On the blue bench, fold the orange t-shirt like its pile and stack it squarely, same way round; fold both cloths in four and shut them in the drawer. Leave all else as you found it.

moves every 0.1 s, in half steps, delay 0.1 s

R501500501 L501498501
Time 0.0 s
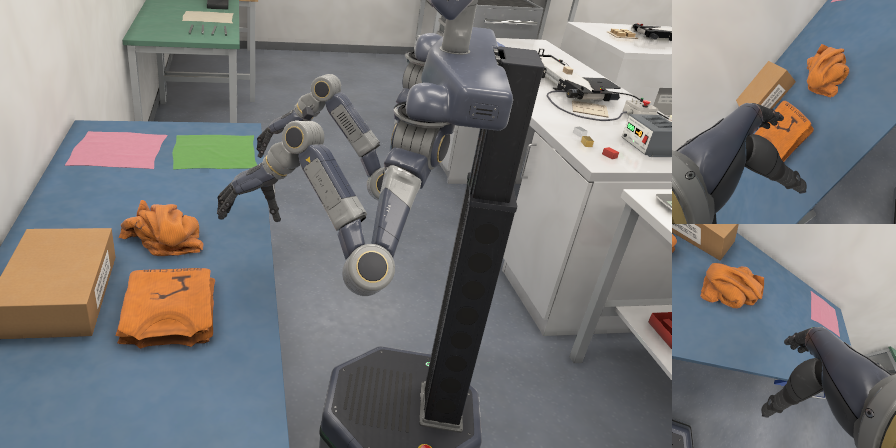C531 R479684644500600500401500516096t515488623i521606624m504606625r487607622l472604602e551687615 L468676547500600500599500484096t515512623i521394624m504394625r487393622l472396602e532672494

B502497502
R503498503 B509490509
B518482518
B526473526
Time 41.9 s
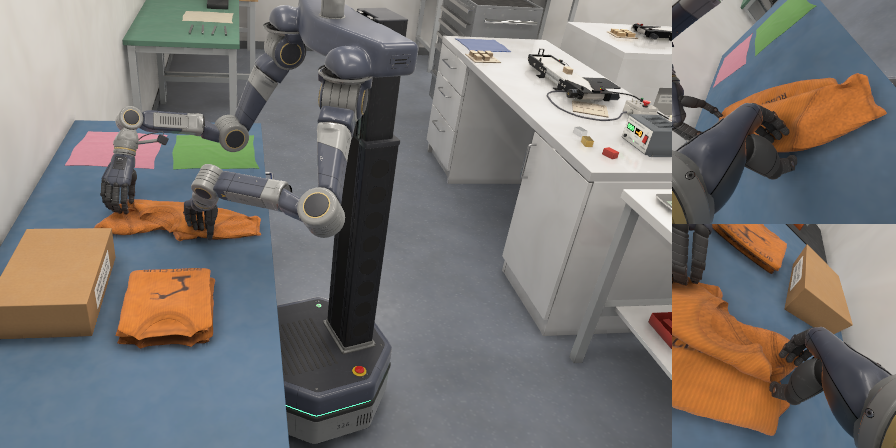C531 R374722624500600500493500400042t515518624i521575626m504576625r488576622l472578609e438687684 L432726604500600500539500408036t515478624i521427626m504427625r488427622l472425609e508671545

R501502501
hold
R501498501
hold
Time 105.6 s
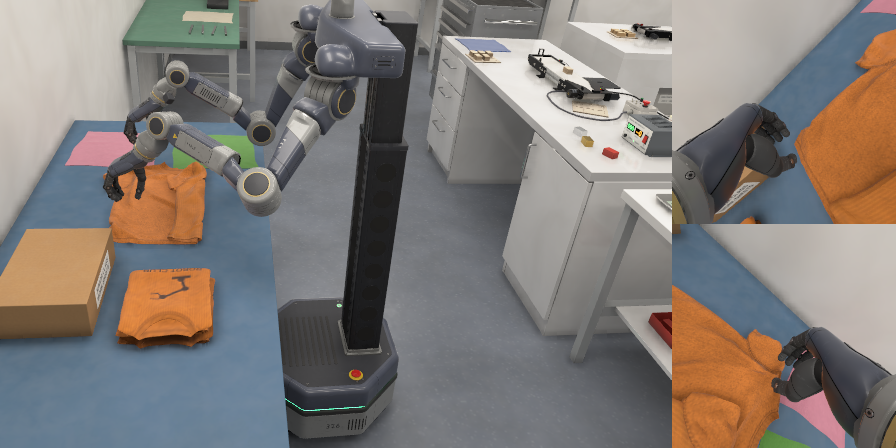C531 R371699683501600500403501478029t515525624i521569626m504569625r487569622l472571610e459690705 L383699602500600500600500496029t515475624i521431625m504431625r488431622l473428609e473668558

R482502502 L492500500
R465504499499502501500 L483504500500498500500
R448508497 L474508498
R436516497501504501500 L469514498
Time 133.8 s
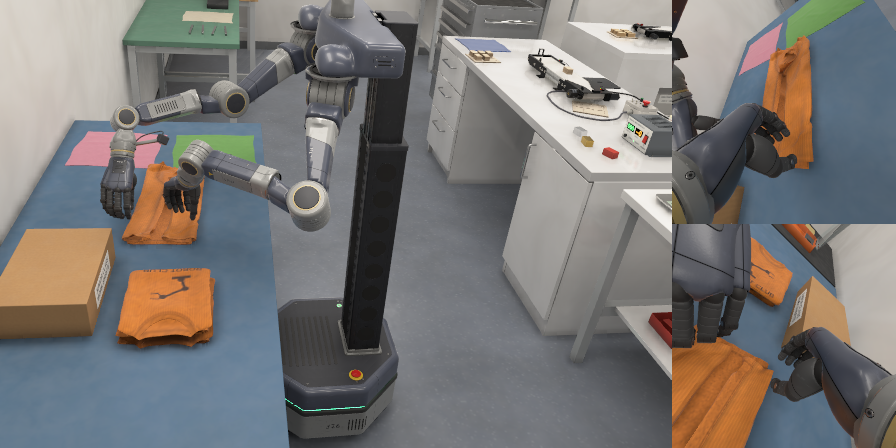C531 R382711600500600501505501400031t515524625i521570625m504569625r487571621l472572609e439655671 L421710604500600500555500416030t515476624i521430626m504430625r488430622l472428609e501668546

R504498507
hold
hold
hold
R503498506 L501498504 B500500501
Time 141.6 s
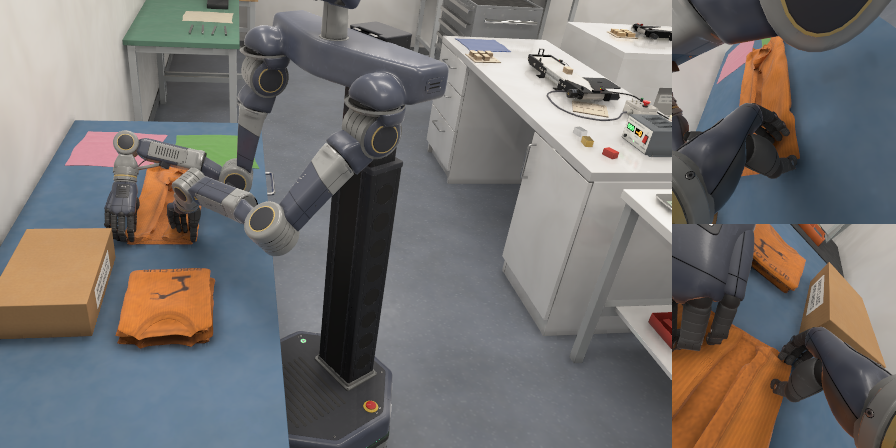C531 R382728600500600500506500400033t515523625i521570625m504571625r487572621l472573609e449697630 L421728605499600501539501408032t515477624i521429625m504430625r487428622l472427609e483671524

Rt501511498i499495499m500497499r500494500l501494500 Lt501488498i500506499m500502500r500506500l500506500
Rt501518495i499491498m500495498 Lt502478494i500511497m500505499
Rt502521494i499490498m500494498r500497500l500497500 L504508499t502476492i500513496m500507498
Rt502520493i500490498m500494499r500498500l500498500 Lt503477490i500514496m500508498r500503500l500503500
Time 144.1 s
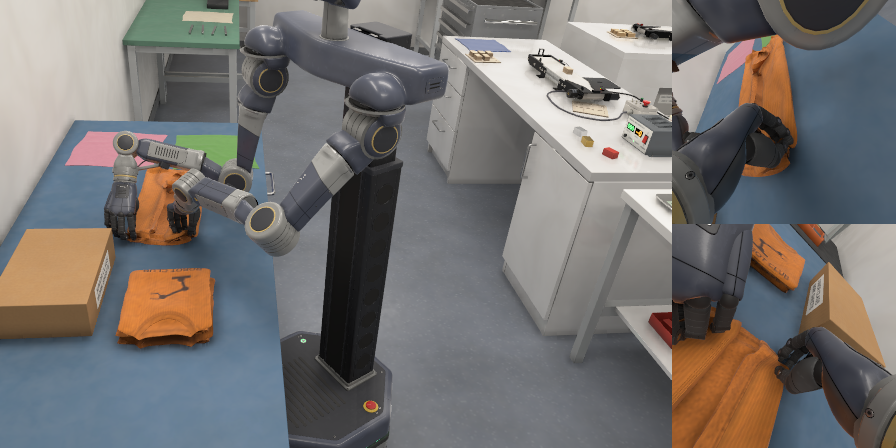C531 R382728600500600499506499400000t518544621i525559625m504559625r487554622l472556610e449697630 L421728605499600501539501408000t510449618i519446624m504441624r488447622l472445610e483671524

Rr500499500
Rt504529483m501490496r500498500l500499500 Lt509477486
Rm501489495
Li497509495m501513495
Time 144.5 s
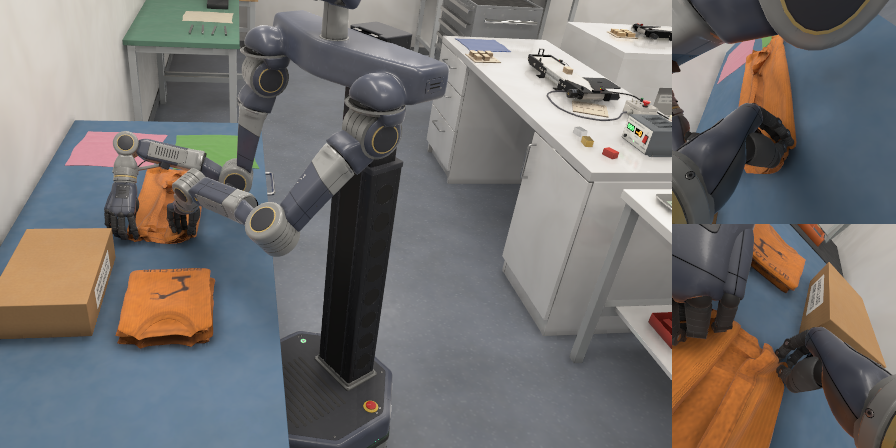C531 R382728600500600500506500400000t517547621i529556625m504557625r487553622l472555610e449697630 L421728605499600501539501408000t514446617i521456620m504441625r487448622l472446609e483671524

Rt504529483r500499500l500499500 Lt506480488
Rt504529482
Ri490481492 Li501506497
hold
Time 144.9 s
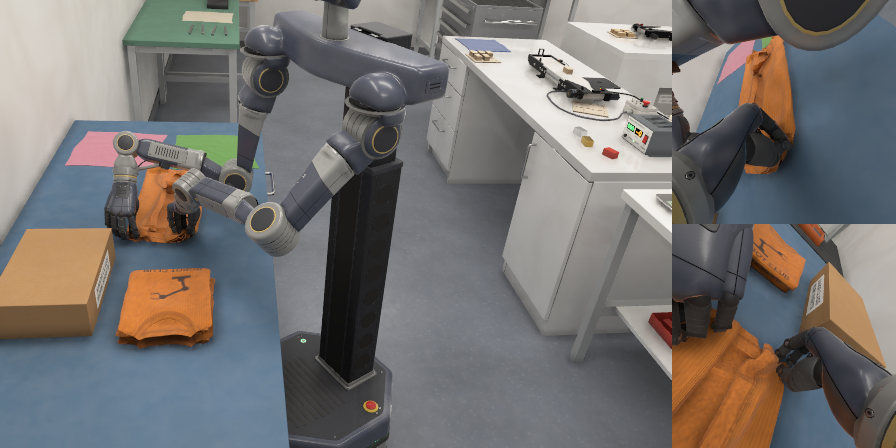C531 R382728600500600500506500400000t517547621i530555625m505557625r487552622l472554610e449697630 L421728605499600501539501408000t511446617i519457619m503440625r487448622l472446610e483671524

Rt504530482 Lm501514495
R506496500m500488495r500499500l500499500 L507500498
R508484497 L511488497r500501500l500501500
R511466491501498501500 L515470493497500497500t508480487m502515494
R517452486m501487494r500499500 L521454490i500507496r500501500
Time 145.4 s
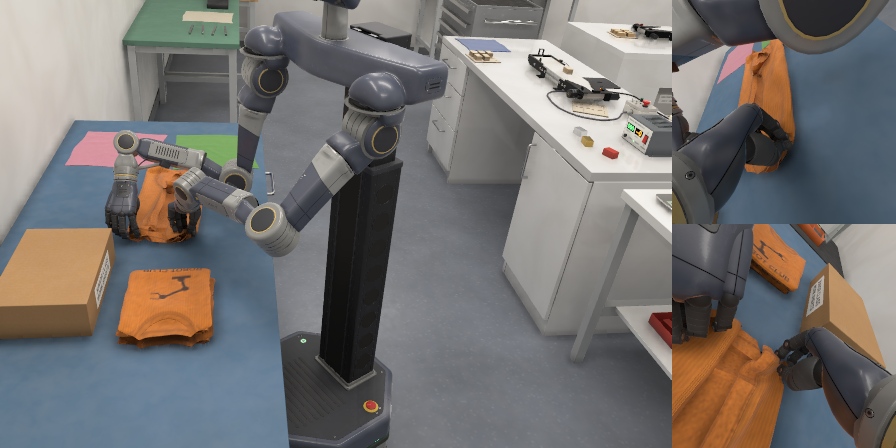C531 R383726599500600500506500400000t516549621i530555625m504557626r487551622l472553610e449697630 L422726604500600500539500408000t511445617i520457620m502440626r487448622l472446610e483670522

R525446480503500500500t505529482 L528446483501500501500
R531446474506500500500 L535446475504500501500t508480487e523490461
R538448467508500500500 L540448467504500501500r500501500l501501500
R542452460508500500500 L543452461507500501500i499507497
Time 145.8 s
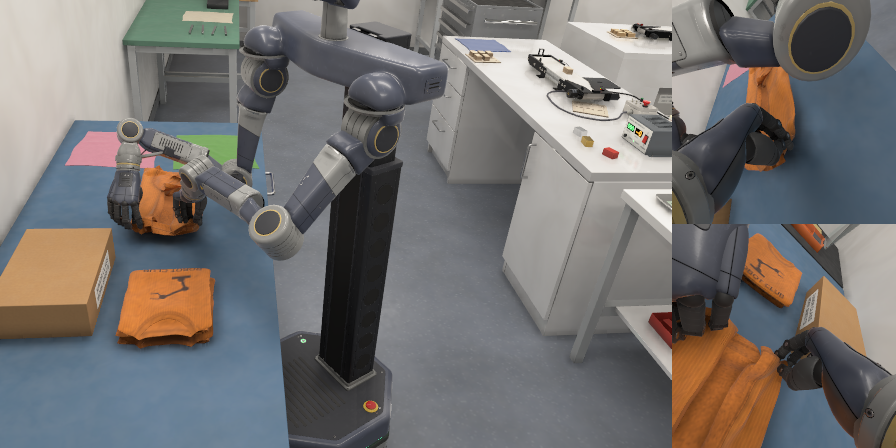C531 R388715595499600503507503400000t516549621i530555625m504557626r487550622l472553610e449697628 L428715600499600502539502408000t513443617i521457620m502440626r487449622l472447609e488668514

R542458454508500500500 L540460455509502503500m502516493
R537466453508500500500 L536468451509502503500i499508496
R529476447506500500500 L530476449506500503500m503516493e553502465
R524482443506500500500 L524482446506500503500e553500468
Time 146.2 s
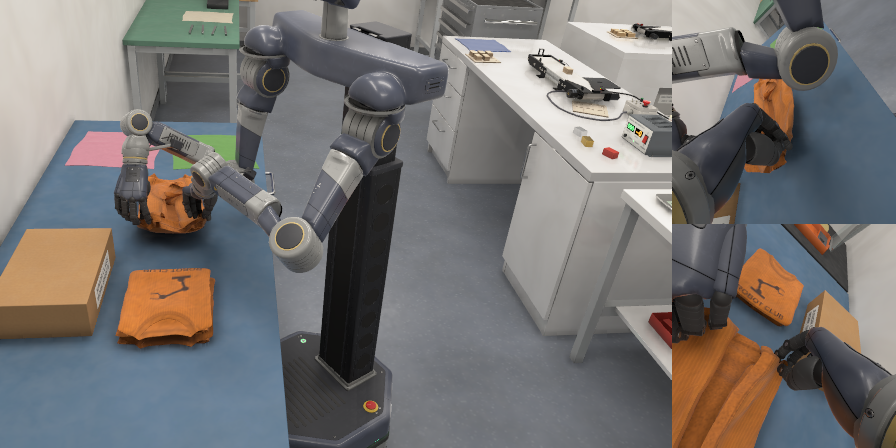C531 R396706584499599510507510401000t516549621i530555625m504557626r487550622l472553610e449696625 L436706590497600508539509408000t511444617i520457620m501440627r487449622l473448609e501670506

R522486440506500500500 L520486439507500501500t508481488i499508496
R517486436507498501500 L520488436506500500500
R517490436507500501500 L519492437504500501500
R515494442506500500500 L515494442504500501500r500501500
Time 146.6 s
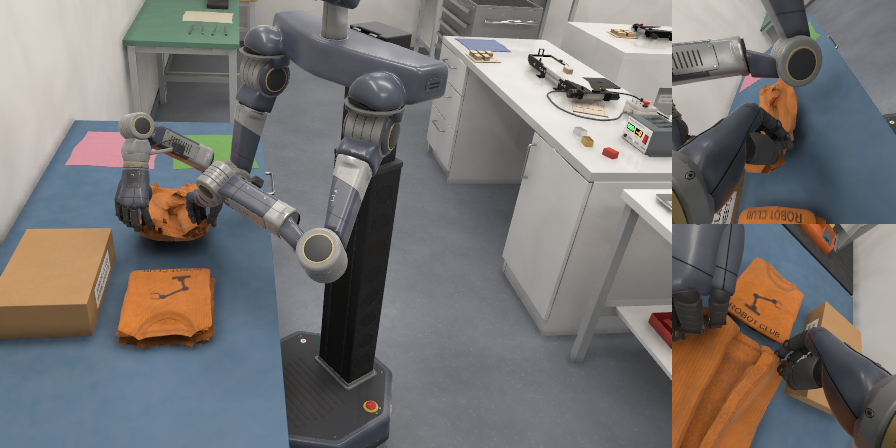C531 R400703571499599515507515401000t516549621i530555625m504557626r487550622l472553610e446694620 L441703576495599512539514409000t512443617i521457620m502440627r487449622l473448609e514671501

R511496457503500500500 L509496456504500501500
R507496470 L505498472m503517492
R504498487500500500500 L504500487
R501500499
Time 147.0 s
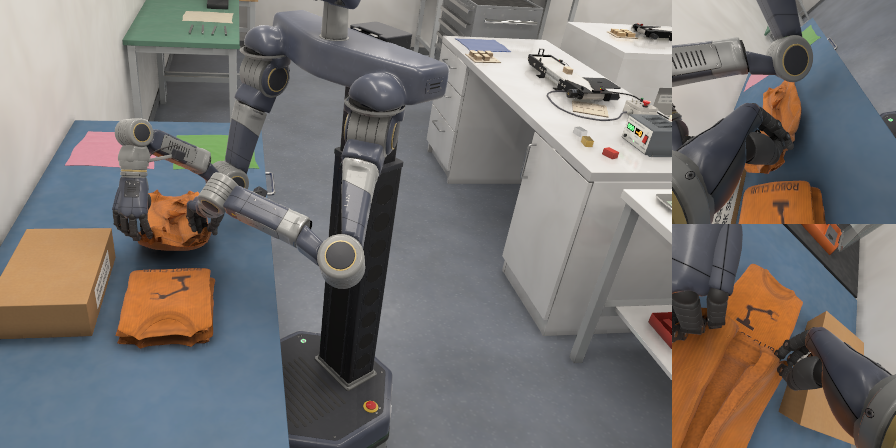C531 R402702562499598518507518402000t516549621i530555625m504557626r487550622l472553610e445692616 L443703567494599515539516409000t513443617i521457621m503439627r487450622l473448609e520672500

hold
hold
hold
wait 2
R500500503 L499500501
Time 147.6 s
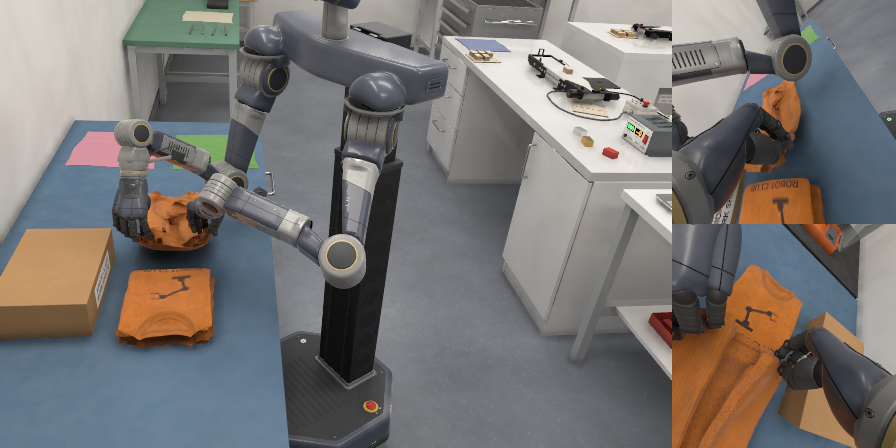C531 R402703562499598518507518402000t516549621i530555625m504557626r487550622l472553610e445692616 L442703567494599515539516409000t513443617i521456621m504439627r487450622l473448609e519672500

hold
hold
hold
hold
R501496493 L504496493e503494494
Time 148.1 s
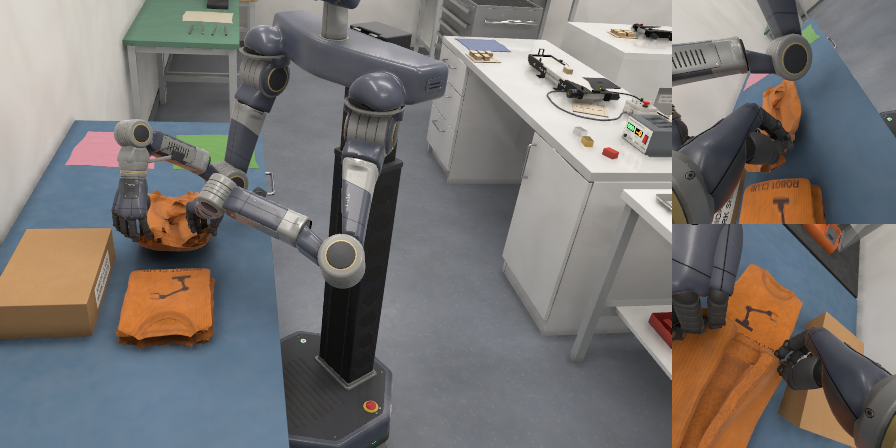C531 R402703562499598518507518402000t516549621i530555625m504557626r487550622l472553610e445692616 L442703567494599515539516409000t513443617i521456621m504439627r487450622l473448609e519672500

R503492483 L505494483e508492491
R502490469 L507490470501500501500e515494493
R504488459 L508488460e520494491
R503488450 L509490453
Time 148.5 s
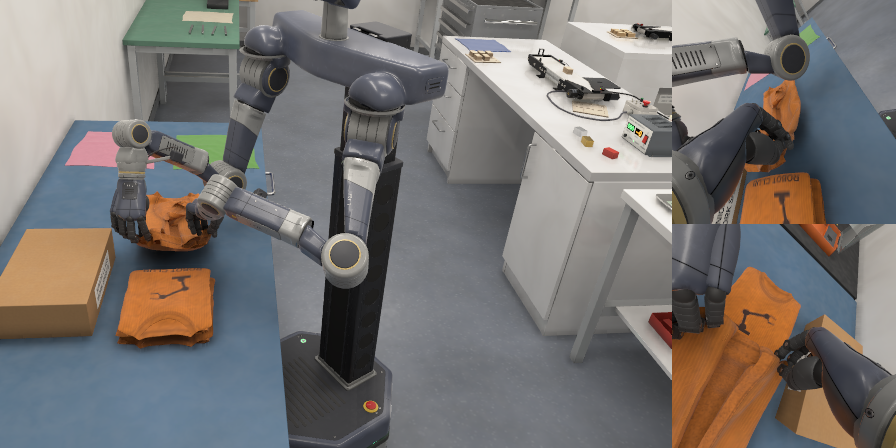C531 R402701557499598518507518402000t516549621i530555625m504557626r487550622l472553610e443690613 L443701562493599515539517409000t513443617i521456621m504439627r487450622l473448609e523670498

R502490446 L509490448
R502492446499500501500 L509492448
R505492446 L509494448
R505496446 L509496445500500500500
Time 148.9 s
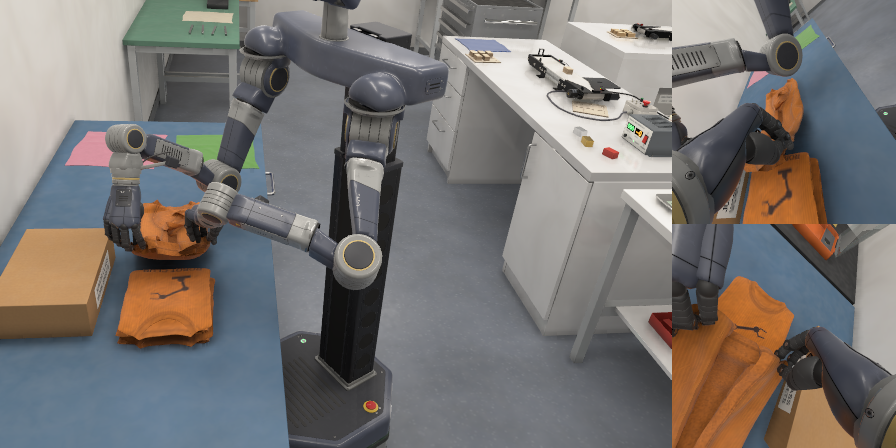C531 R402699544499598518507518402000t516549621i530555625m504557626r487550622l472553610e440686606 L445699550493599516539517409000t513443617i521456621m504439627r487450622l473448609e528669496

R503500445 L509500445e518490493
R505502443499502501500 L507504443e515490493
R506506442 L506506442e511492494
R505508443 L506510445e507494496
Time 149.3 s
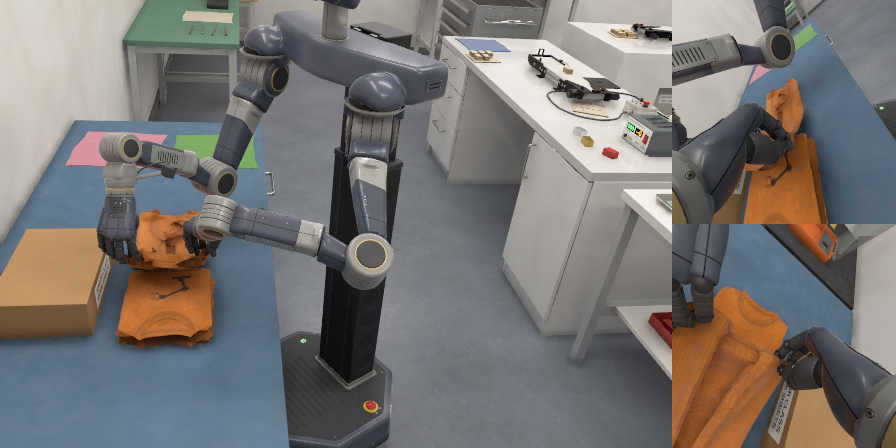C531 R403700531499598518506518402000t516549621i530555625m504557626r487550622l472553610e439682600 L446700537493598516539518409000t513443617i521456621m504439627r487450622l473448609e532667495

R505510446 L505514446e504494496
R506514453 L502514452e500494497
R506520459 L502518458e499496499
R506528462 L501528462e497502500
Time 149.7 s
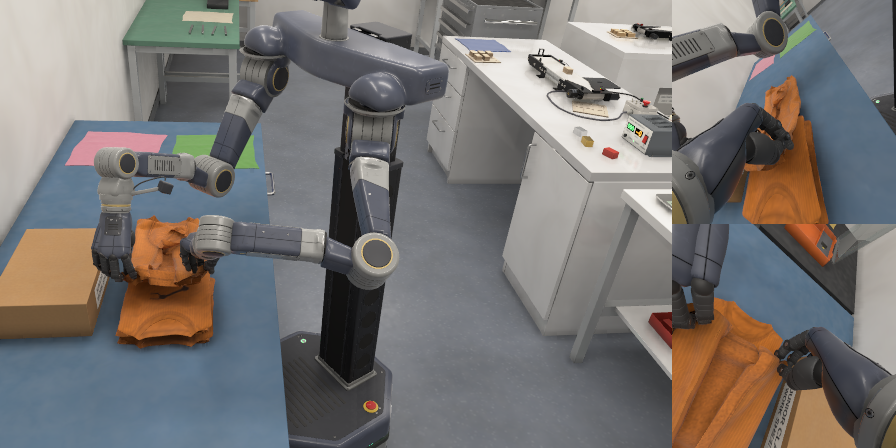C531 R404703519499598518506518402000t516549621i530555625m504557626r487550622l472553610e438677594 L447703525493598516538518409000t513443617i521456621m504439627r487450622l473448609e533666495

R506536467 L499538466e494506503
R507540473 L498542473e490506504
R507540479 L498542479e490506504
R504534487 L498534484
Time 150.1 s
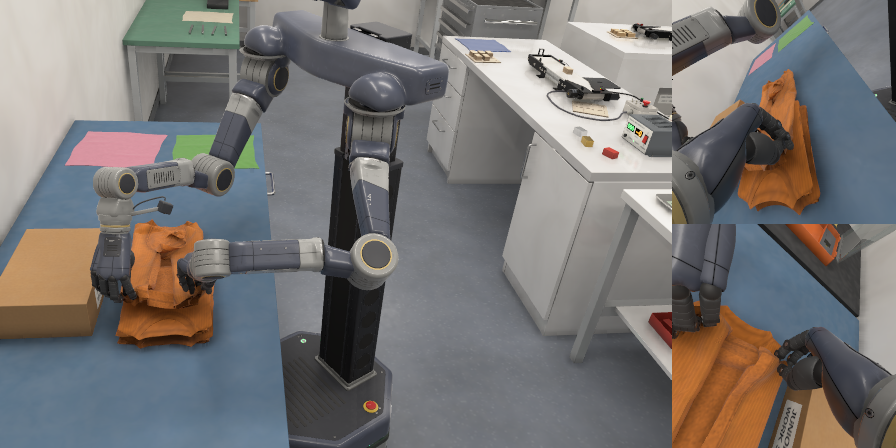C531 R406712512499598518506518402000t516549621i530555625m504557626r487550622l472553610e439676592 L447712517493598516538518409000t513443617i521456621m504439627r487450622l473448609e532668496

R501522493 L500522492
R503510497 L500510497
hold
hold
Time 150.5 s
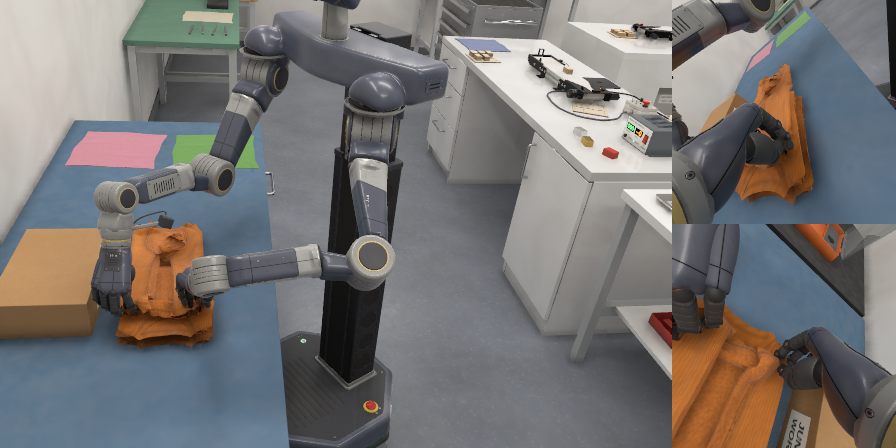C531 R406716510499598518506518402000t516549621i530555625m504557626r487550622l472553610e439676592 L447716515493598516538517409000t513443617i521456621m504439627r487450622l473448609e531669496

L500498503
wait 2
L500498503
hold
L500498503
L500498503
hold
L500498503
R500500503 L500500503
R499504504496500499500 L500504503496500499500
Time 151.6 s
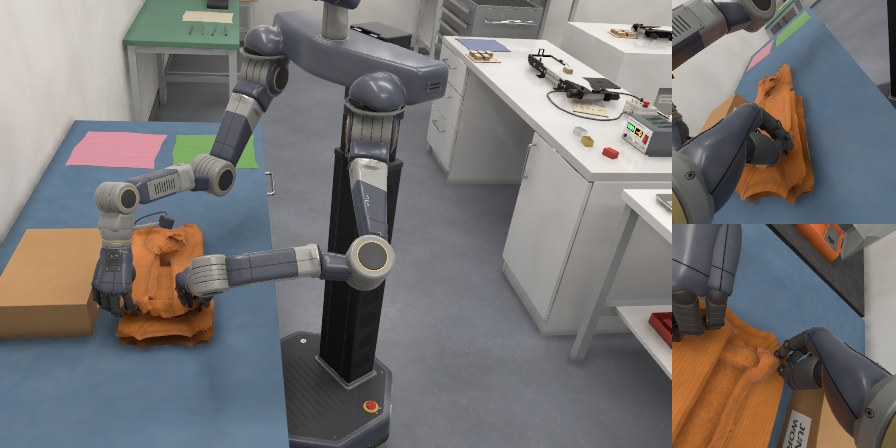C531 R406716510498598518506518402000t516549621i530555625m504557626r487550622l472553610e439676592 L446716515493598516539517409000t513443617i521456621m504439627r487450622l473448609e531669496

R499508504493500499500 L500508503494500497500
R500508506492500500500 L499508504494502497500
R500508506492498500500 L499508504491500497500
R500510503493498499500 L500508503491500497500
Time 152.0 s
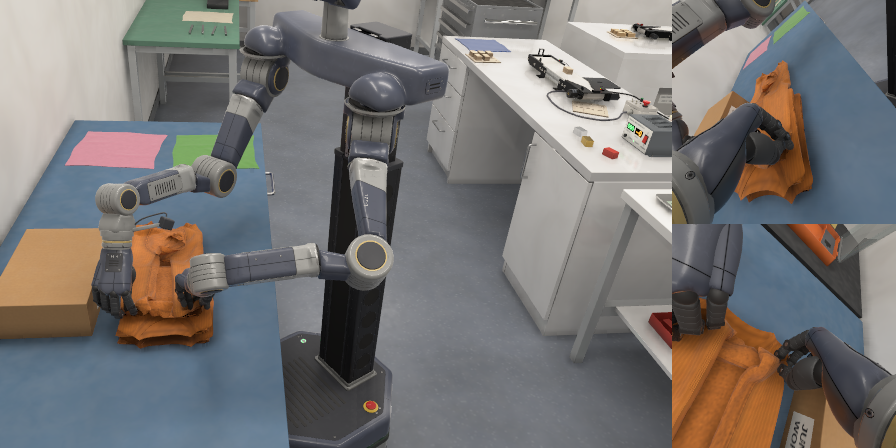C531 R406718510499599512507512401000t516549621i530555625m504557626r487550622l472553610e440678594 L446718515495599512538513409000t513443617i521456621m504439627r487450622l473448609e530668496

R500510503494500497500 L500510503494500497500
Ri490482491
R500506503500500500500l501499500
Ri492479490
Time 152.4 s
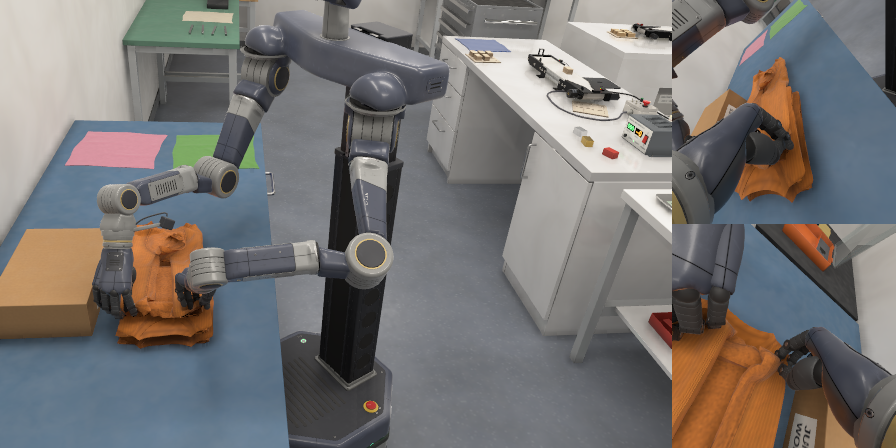C531 R406718510500600509507509401000t513550620i524558626m504558626r487550622l472553610e441679595 L446718515496599509539510408000t513443617i521456621m504439627r487450622l473448609e530668496

Ri498475489
Rt509527483
R501500501500500500500t508527483 L499500501500500500500
hold
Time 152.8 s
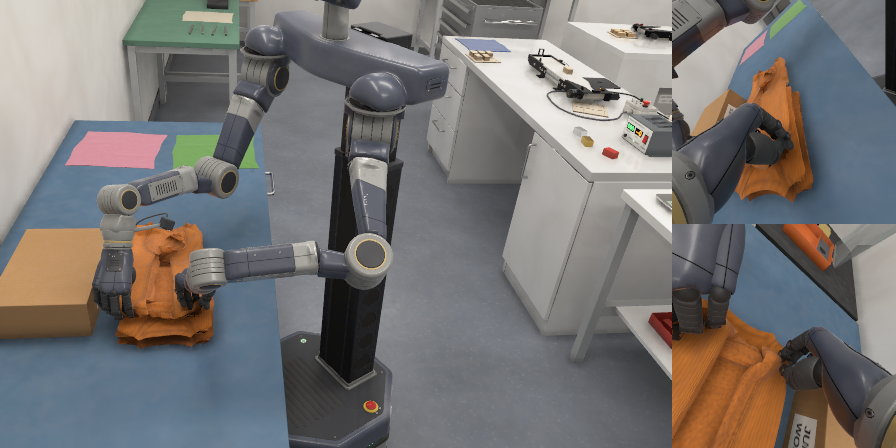C531 R406718510499600509507509401000t512550620i525557626m504559627r487550622l473552610e441679595 L446718515496599509539510408000t513443617i521456621m504439627r487450622l473448609e530668496

hold
hold
R500498503 L500498503
hold
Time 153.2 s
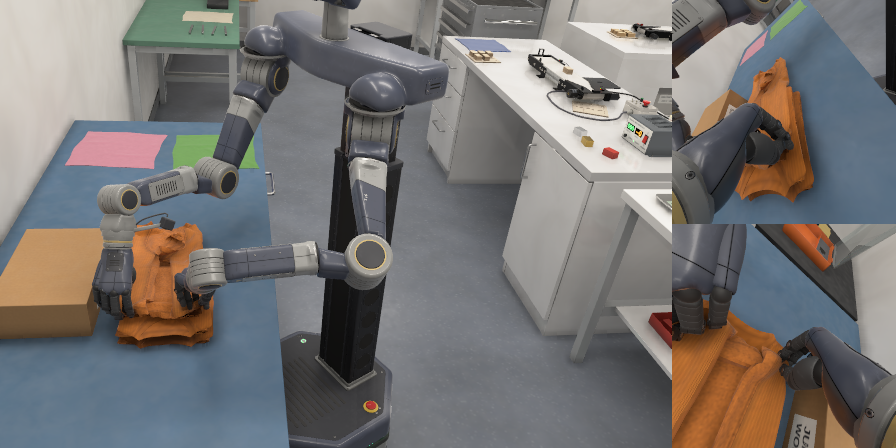C531 R406718510499600509507509401000t512550620i525557626m504559627r487550622l473552610e441679595 L446717515495599509539510408000t513443617i521456621m504439627r487450622l473448609e530668496

hold
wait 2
R500502503t507525485i495478490l500501500 L503506503499500499500t506484490i499507496m501516493r500499500
R501506504t505511494i495486494m500491495r500504500l499504500 L503510503497500497500t504497499i499500500m500511495r500496500l499497500
Rt503492502i497498498m500498497r500509500l500504499 L503510503t503515506i501488504m500504498r500492500l500495500
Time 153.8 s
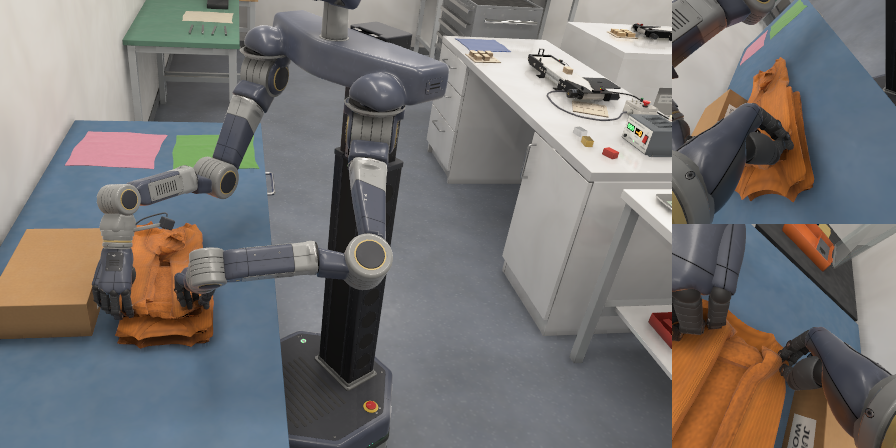C531 R406718510499600509507509401000t511550620i522558626m504559627r487550622l473552609e441679595 L446718515496600509539510408000t512443617i519456621m503439627r487450622l473448609e530668496

R500502503t504485504i500501499m501500498l499508500 Lt503522507i502485504m501501498r500492500l499492500
Rt505479504i499505499m501504498r500509500l500508500 Lt504530508i501483504m502497498r500492499l500493500
R499500501t505482504i500504500m501503500r500505500l500507500 Lt505530508i500486504m502500498r500496500l500494500
R500498503t504481502i500508500m500507500r500507500l500508500 L501504501497500497500t507536506i500483504m502495499r500492500l500492500
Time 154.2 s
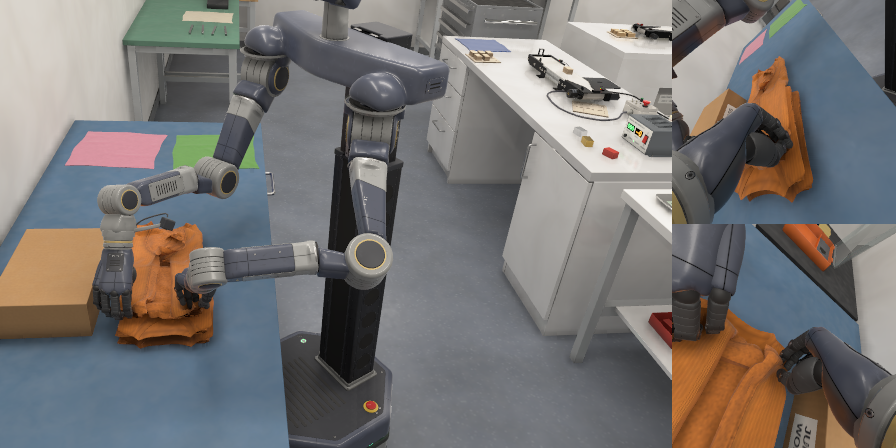C531 R406719510499600509507509401011t514535623i521561625m504561625r487560621l472561609e441679595 L446718515496600508539509408002t512459622i521446623m504438625r487441621l472439609e530668496

R500496503t502485501i500508500l500507500 Lt502512501i500491501m501495500l500493500
Ri500504500m500503500l500505500 Lt500507500i500491501m500495500
Rt499501500i500500501 Lt499500500m500497501
Rt498507500 Lt499499500i500495501
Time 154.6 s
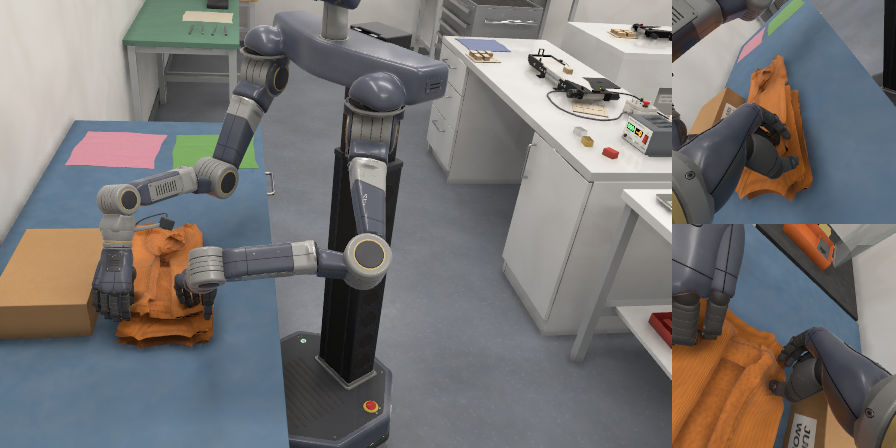C531 R406718510499600509507509401033t517519625i521568625m504566625r487566622l472568609e441679595 L446718515497600507539508408029t517478625i521434625m505433624r487434622l472432609e530668495

Rt498508500i500498500 Lt498498500m500499501
Lt498497500
L501502504t498496500i501499500
Rt500501500 Lt499496500m499500501
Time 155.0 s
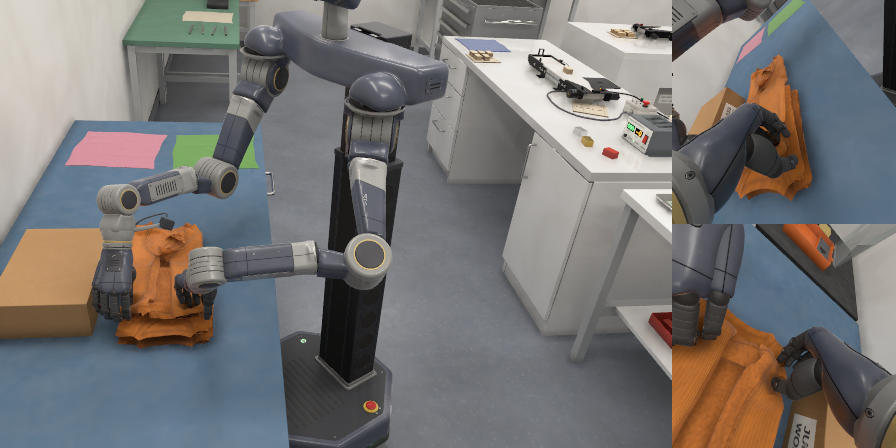C531 R406718510499600509507509401024t515527625i521566625m504566625r487566622l472569609e441679595 L446718515497600507539508408028t515476625i521432626m505433625r487434622l472432609e530668495

Lt499496500
Li500501500m499500501
Lt500498500m500500501
Lt500498500
Li499501500
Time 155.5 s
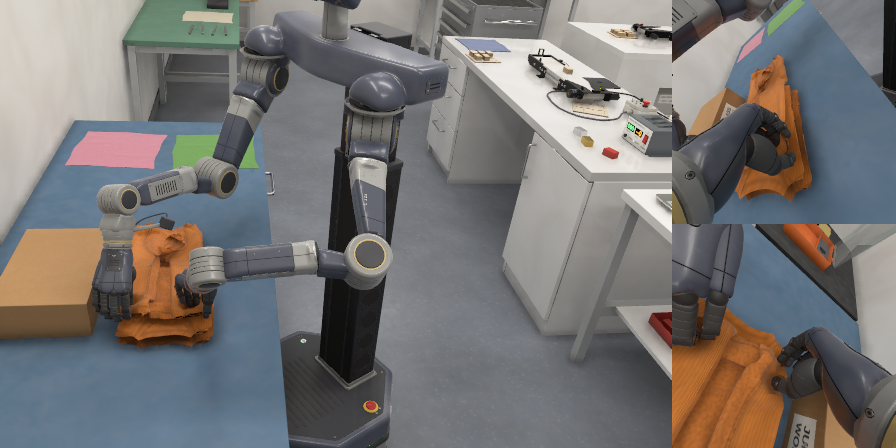C531 R406718510499600509507509401024t515527625i521565625m504566625r487566622l472569609e441679595 L446718515497600507539508408023t514472625i522433626m504434625r487434622l472432609e530668496

R500490503t500500499i500501500m500501500r500501500l500501500 L500494503t500501500i499500500m500498502r500499500l500499500
R500474506499500501500 L500478503499500499500
R500456508496502501500t500496500i500504500m500504500r500504500l500504500 L499458507497500497500t500505500i500497500m500495501r500496500l500496500
R502442513494502500500 L499442513496500499500t501504500m500497499
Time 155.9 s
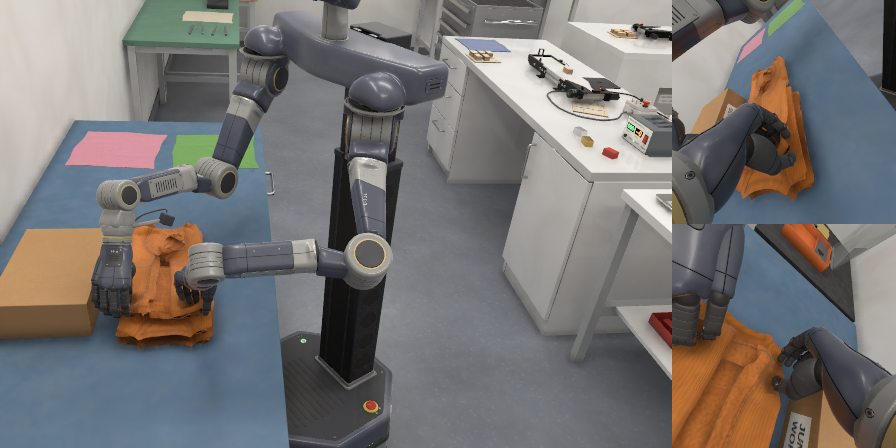C531 R406713510499600507506507400026t515527624i521567625m504567625r487568622l472570609e441680596 L446714516498600506539507408026t514473625i521433626m504432627r487432622l472430609e530666494

R499438527496500499500 L498436526496500499500e491472483
R494440544496500499500t500499500 L495440543497500497500m500500499e486472483
R490448565496500499500 L490448565496500499500
R487454585496500499500 L485452585496500499500
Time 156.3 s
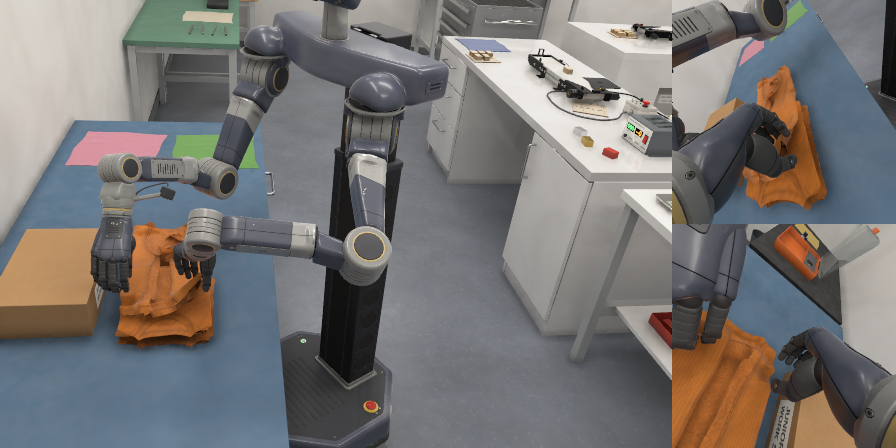C531 R404700519499600503506503400031t515524624i521570625m504570625r487570622l472573609e440682599 L445701524499600503539503408030t515476625i521431626m504430625r487430622l472428609e527661491

R483464598496500499500 L483462598496500499500
R482476602496500499500 L483474601496500499500e451488502
R483486598t500499500i500501500m500501500r500501500 L483486598t500501500i500499500e448490505
R483494592 L483496592
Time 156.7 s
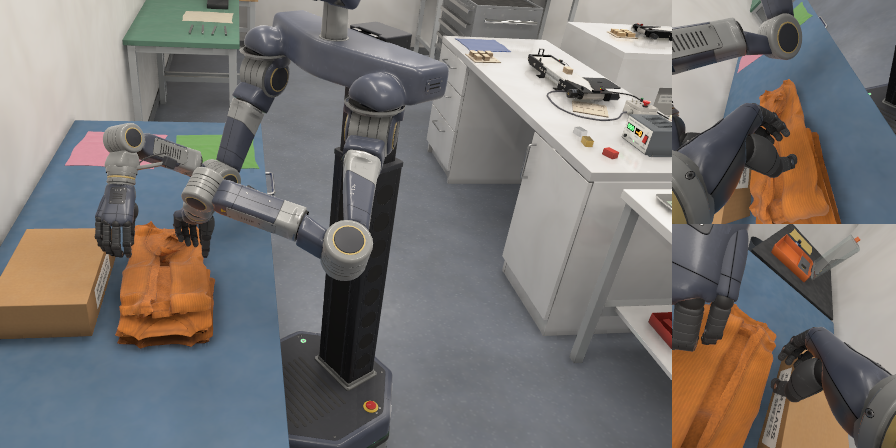C531 R401694540499600500506500400031t515524624i521570625m504570625r487570622l472573609e441688608 L441695546500600500539500408031t515476625i521430626m504430625r487429622l472428609e517659492

R482500588l500501500 L483500587500500500500i500499500m500499500r500499500l500499500
R482502588 L480500587t500501500
R480502589t500499500i500501500m500501500r500501500 L479502588t500501500i500499500r500499500l500498500e440496522
R480502589 L479502588e438494527
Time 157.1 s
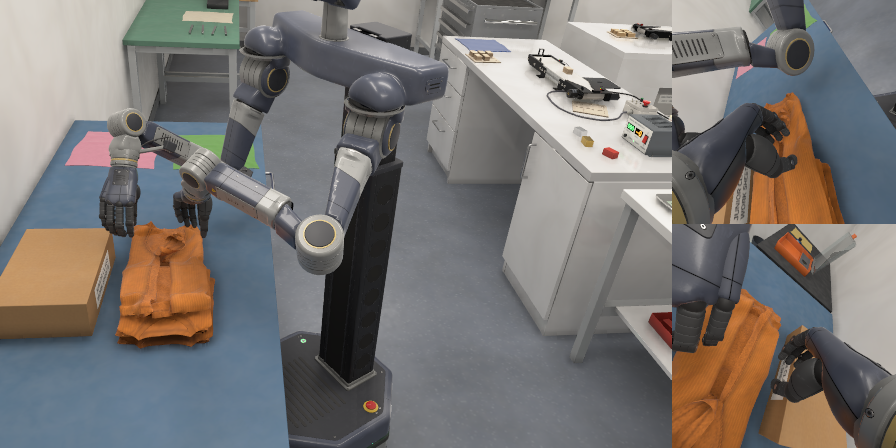C531 R396694560500600500506500400033t515523624i521571625m504571625r487571622l472573609e441691616 L436695565501600500539499408033t515477625i521429626m504429625r487429622l472427609e504659496

R480504589t500499500i500501500l500501500 L478502587t500501500i500499500m500499500r500499500e437496534
R479506588t500499500 L475504587t500501500e437498539
R479508588t500499500i500501500m500501500r500501500l500502500 L473508588t500502500i500499500m500499500r500499500e436496544
R479510588t500499500 L473510588t500501500m500499500
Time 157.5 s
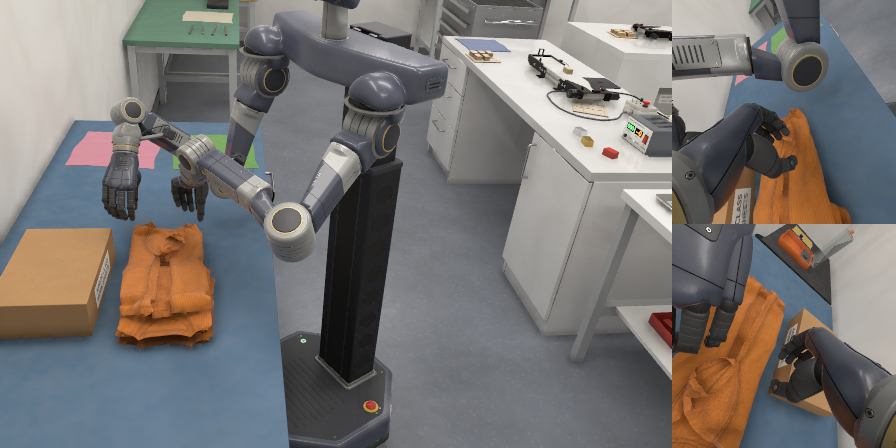C531 R391696580500600500506500400035t515522624i521572625m504572625r487572622l472574609e442693622 L430696585501600500539499408035t515478625i521428626m504428625r487428622l472426609e489657505

R478510587t500499500i500501500e489504540 L473510585t500501500i500499500r500499500l500499500
R480512578t500499500e485504558 L475510578
R484512565e488504555 L480510564
R489508545e491502538 L487508546
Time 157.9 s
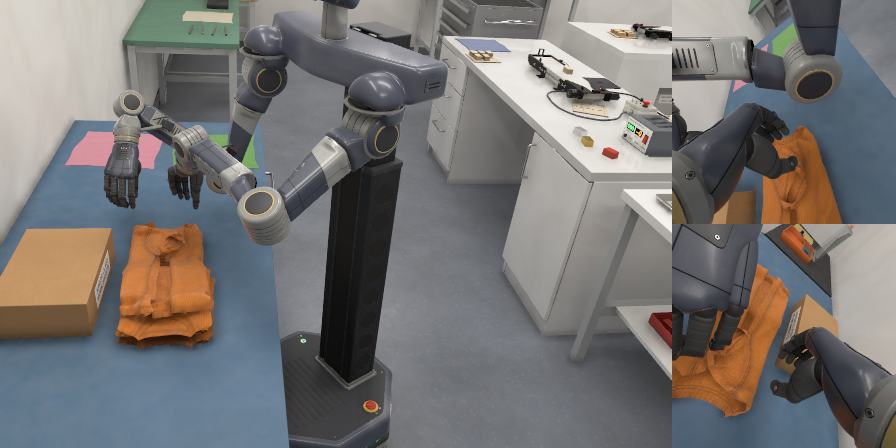C531 R387698597500600500506500400037t515521624i521573625m504572625r487573622l472575609e439694633 L424699602501600500539499408036t515479625i521427626m504427625r487427622l472425609e478657516

R495504526e495500523 L493504524
L499502507
R503498500 L503500500
hold
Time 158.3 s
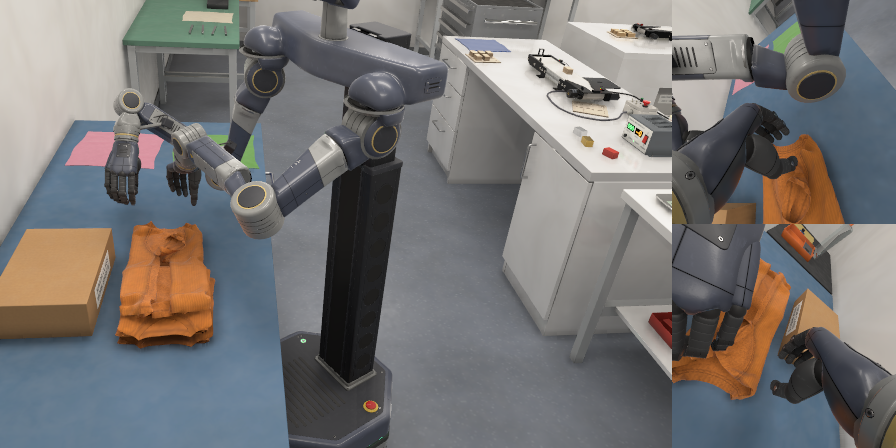C531 R386699600500600500506500400037t515521624i521573625m504572625r487573622l472575609e439694636 L423700605501600500539500408036t515479625i521427626m504427625r487427622l472425609e476657519

hold
hold
hold
R504498499 L506500497
R504498496
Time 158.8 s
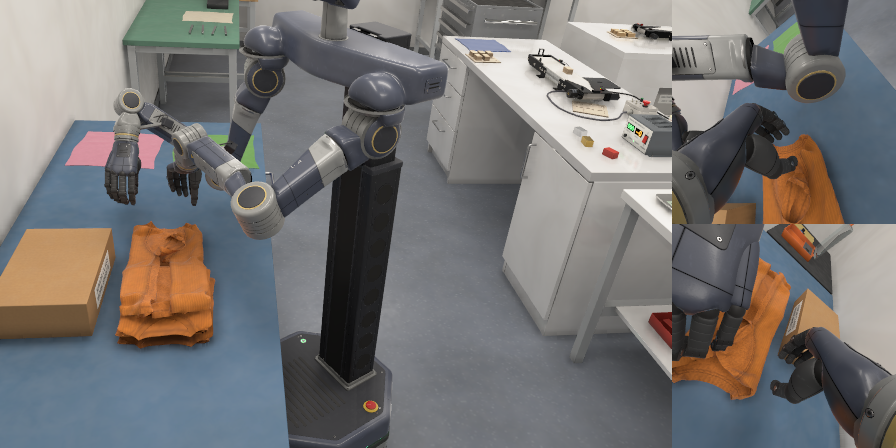C531 R386699600500600500506500400037t515521624i521573625m504572625r487573622l472575609e439694636 L423700605501600500539500408036t515479625i521427626m504427625r487427622l472425609e476657518

hold
hold
L503498500
R503500503 L501500501
R503508508497500500500 L502506507499500499500
